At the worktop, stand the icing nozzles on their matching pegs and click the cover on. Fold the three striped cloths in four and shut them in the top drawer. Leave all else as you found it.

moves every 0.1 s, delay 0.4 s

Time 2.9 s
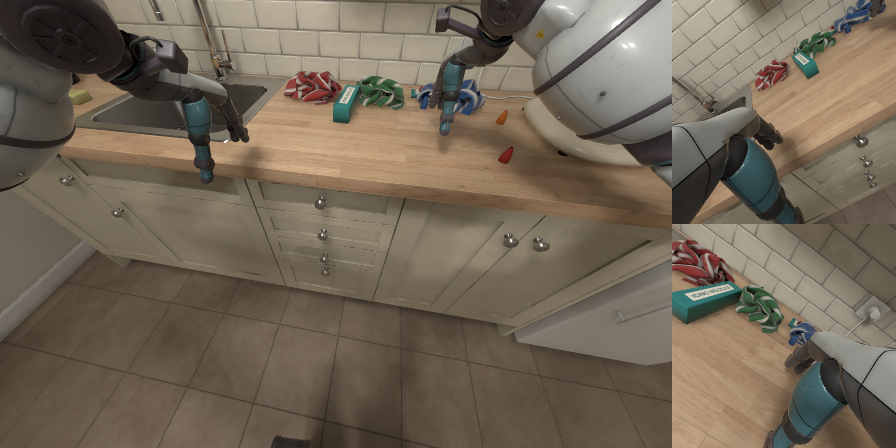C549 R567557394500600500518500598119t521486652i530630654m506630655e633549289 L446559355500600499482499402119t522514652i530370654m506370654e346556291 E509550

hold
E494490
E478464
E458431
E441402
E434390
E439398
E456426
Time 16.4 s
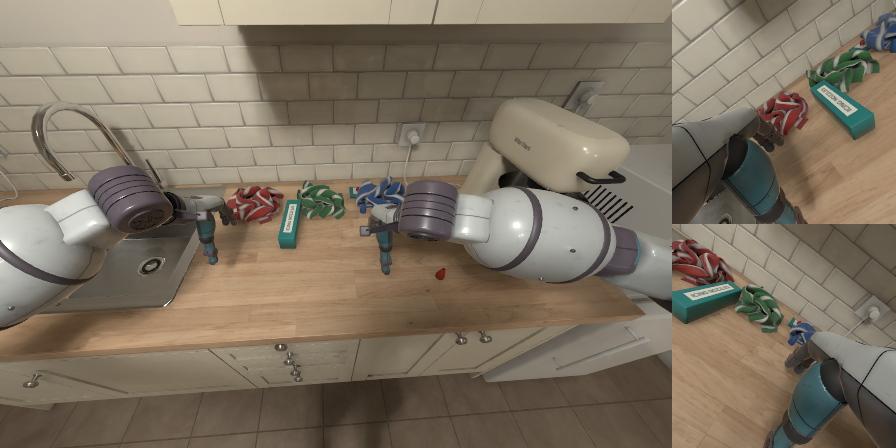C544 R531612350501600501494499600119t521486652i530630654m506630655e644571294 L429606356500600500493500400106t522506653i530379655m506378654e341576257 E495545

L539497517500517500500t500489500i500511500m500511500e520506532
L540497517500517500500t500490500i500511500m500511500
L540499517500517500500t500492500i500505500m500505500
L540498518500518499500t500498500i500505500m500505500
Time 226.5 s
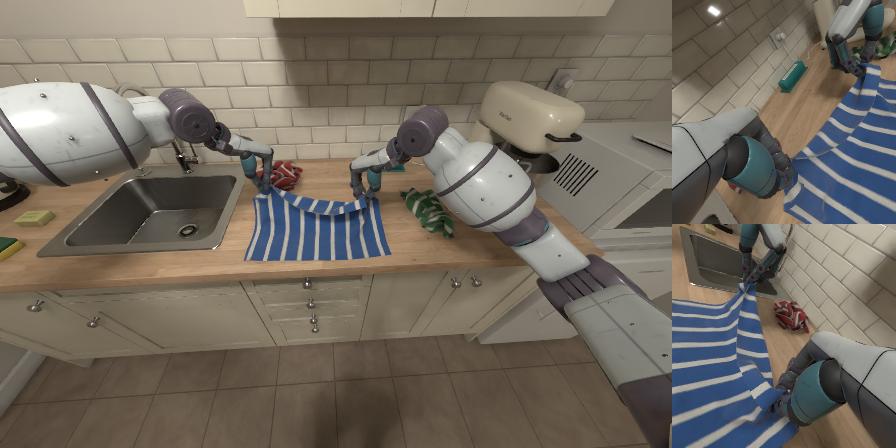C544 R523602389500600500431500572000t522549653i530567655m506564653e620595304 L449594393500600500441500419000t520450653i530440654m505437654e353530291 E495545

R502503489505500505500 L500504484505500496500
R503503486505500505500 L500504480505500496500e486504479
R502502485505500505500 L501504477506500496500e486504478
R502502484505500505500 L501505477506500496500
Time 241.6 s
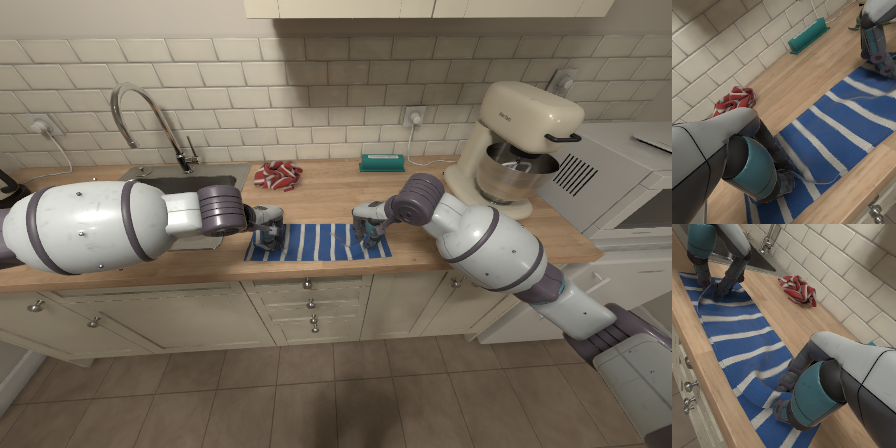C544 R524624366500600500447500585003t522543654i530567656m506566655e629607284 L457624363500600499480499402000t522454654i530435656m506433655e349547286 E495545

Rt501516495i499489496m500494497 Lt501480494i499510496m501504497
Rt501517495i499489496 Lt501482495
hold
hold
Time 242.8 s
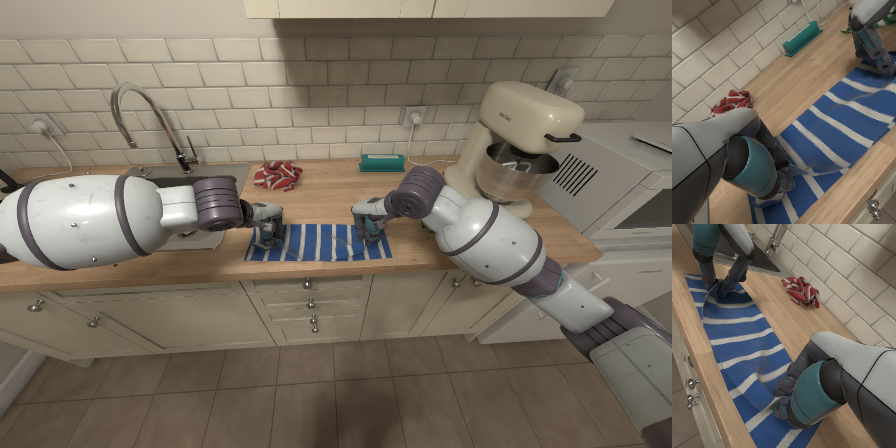C544 R523620366502600497443504582000t522543654i530563655m505561654e627604288 L456621363499600496473496404000t521453654i529435656m506435655e349544285 E495545

R499488501495492495500 L497489501493511503500
R500490501494492495500 L497489501493512504500
R501491500494493495500 L497491500493512504500
R501491500495493495500 L498491499493510503500
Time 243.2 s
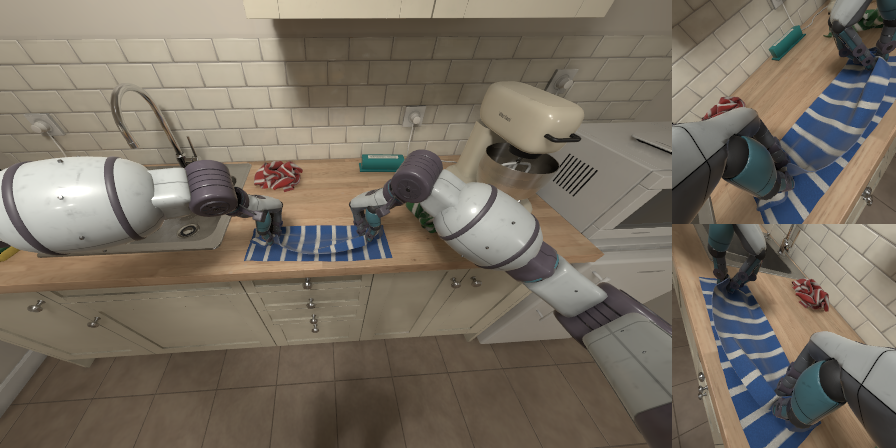C544 R523616367508599491436512576000t522543654i530563655m505561654e625600295 L455616363495599490460489409000t521453654i529435656m506435655e349539286 E495545

R500493499496494496500 L498494499495508502500
R500495499497496497500 L498496499496506502500
L498498500
hold
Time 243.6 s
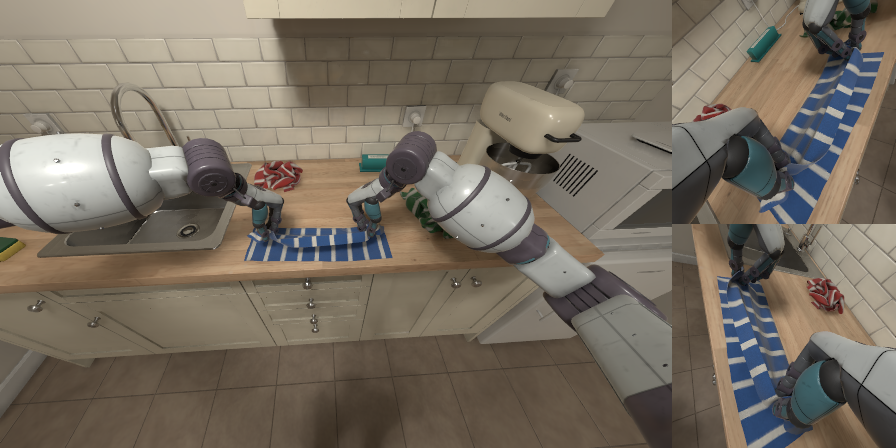C544 R524612366516598485429522567000t522543654i530563655m505561654e622596301 L454612362488598482447478418000t521453654i529435656m506435655e351535288 E495545

hold
R501500500
hold
L499500500
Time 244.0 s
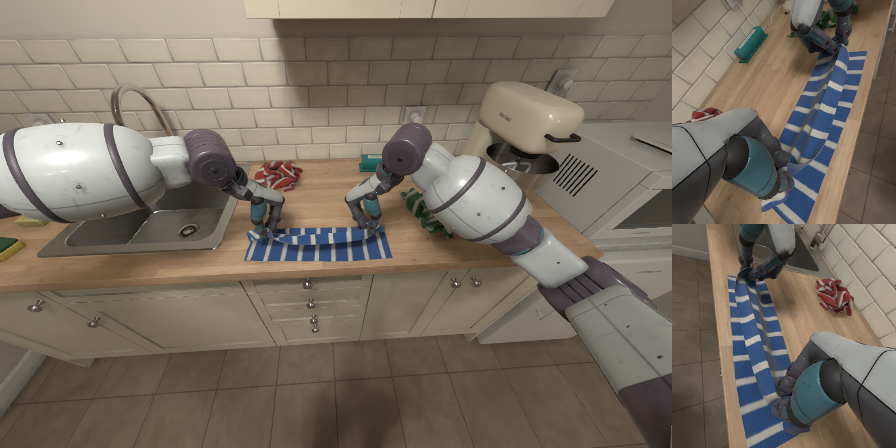C544 R524610366519597483427526564000t522543654i530563655m505561654e621595303 L453611362485597479443475422000t521453654i529435656m506435655e352535289 E495545

hold
hold
hold
hold
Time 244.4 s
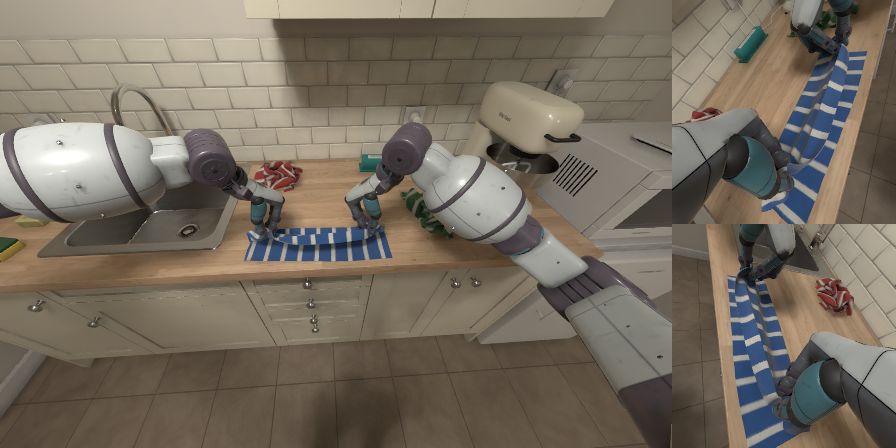C544 R524610366519597483427526564000t522543654i530563655m505561654e620595303 L453611362485597479443475422000t521453654i529435656m506435655e352535290 E495545

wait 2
R501501497 L499500497501500500500
R502501493501501501500 L499501494e496497495
R503501489 L500501490502501499500
R503500487502502502500 L501500487502501499500
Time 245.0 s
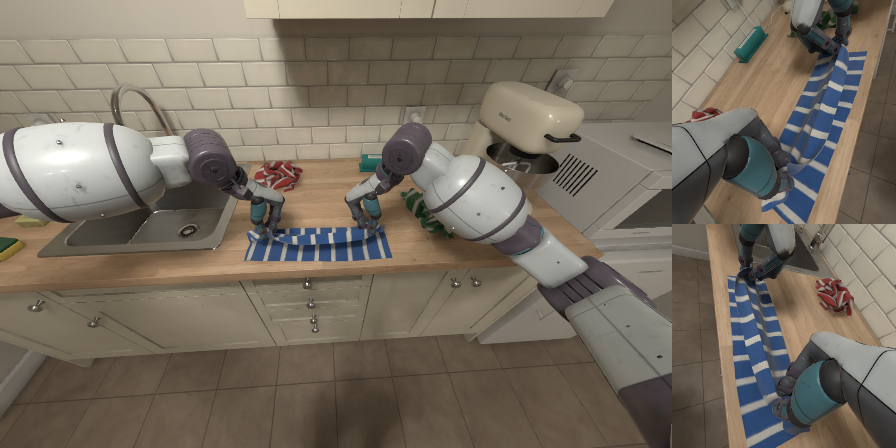C544 R524610366519597483427526564000t522543654i530563655m505561654e620595303 L453611362485597479443475422000t521453654i529435656m506435655e352535290 E495545

R503501487502502502500 L500501486502501499500
R503502487502502502500 L499502487503501498500
R503503487502502502500 L500503488
R502503487502502502500 L500503488502501499500
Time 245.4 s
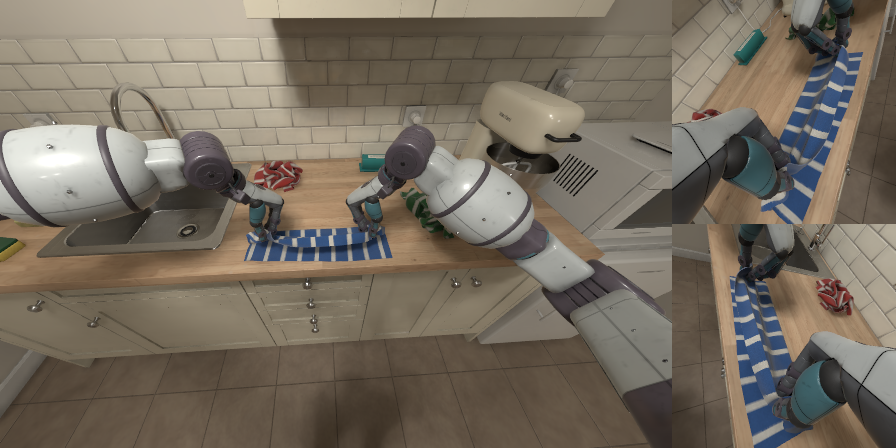C544 R524611363518597484428524565000t522543654i530563655m505561654e622596301 L453611359486597481442477422000t521453654i529435656m506435655e350534288 E495545

R502503488 L500503488502501499500
R503504489501501501500 L499504489
R502505489 L499506490501500499500
R502507489 L500508490
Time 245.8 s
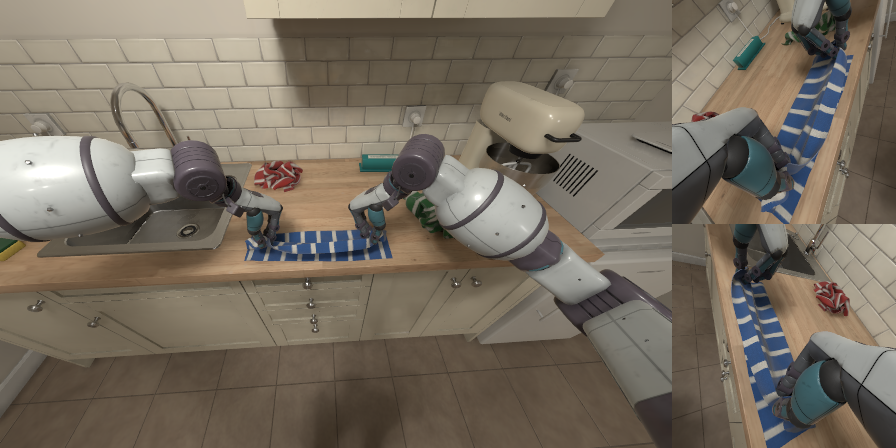C544 R525611357514598487429519568000t522543654i530563655m505561654e627597295 L454612353488598485440481422000t521453654i529435656m506435655e347536283 E495545

R502508491 L499508491
R502508492 L499508492
R501507494 L499507494e499499498
R501505496 L499506496
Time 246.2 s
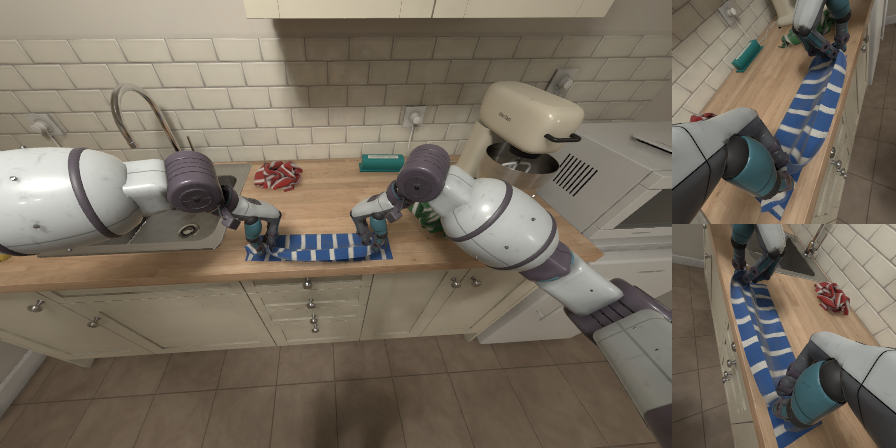C544 R525613352513598488430518569000t522543654i530563655m505561654e629598292 L454614349489599487439483422000t521453654i529435656m506435655e345537280 E495545

L499503498
hold
hold
hold
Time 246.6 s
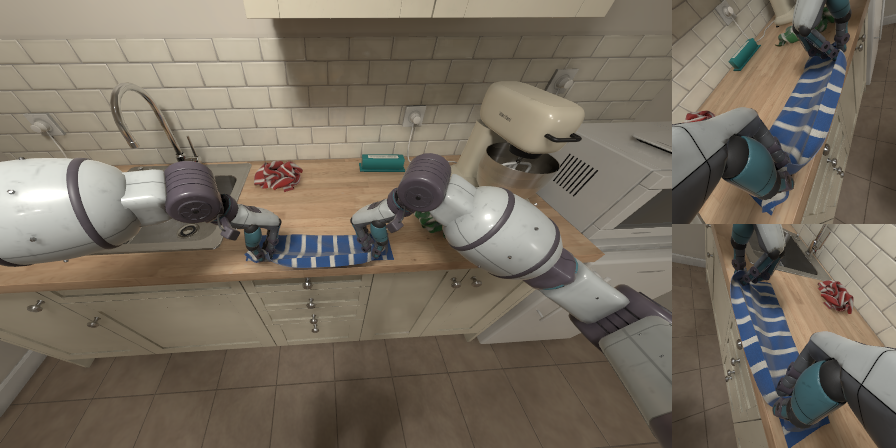C544 R525616350513598488429518569000t522543654i530563655m505561654e631599290 L454616346489599487439483422000t521453654i530435656m506435655e344537278 E495545

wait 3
R501504500500500501500 L499504500
R502507500501500501500 L499507500
R502510502501500501500 L500510501501500499500
R501510503502500502500 L500510502502500499500
R501509504502500502500 L499509504502500499500
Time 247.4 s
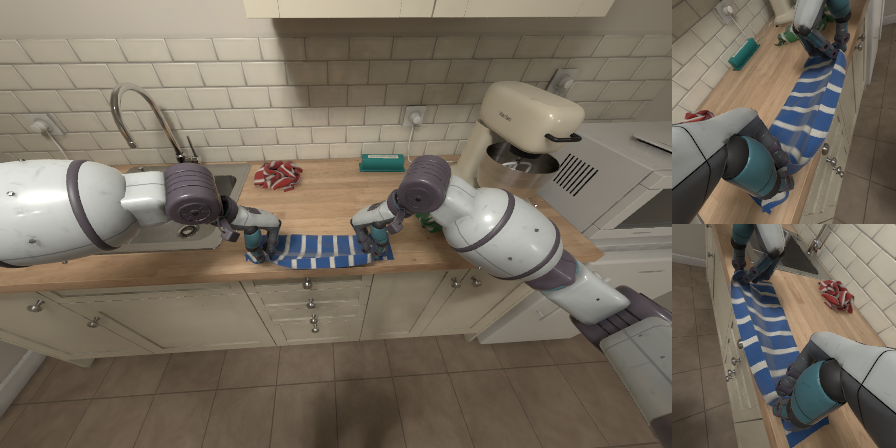C544 R525616349513598488429518569000t522543654i530563655m505561654e631600289 L454617346489599487439483422000t521453654i530435656m506435655e344538278 E495545

R500506505502500502500 L499506505502500499500
R500504508e502498498 L499504507502500499500
R499503510502500502500e501498500 L499503508502500499500
R499501512 L499502510502500499500
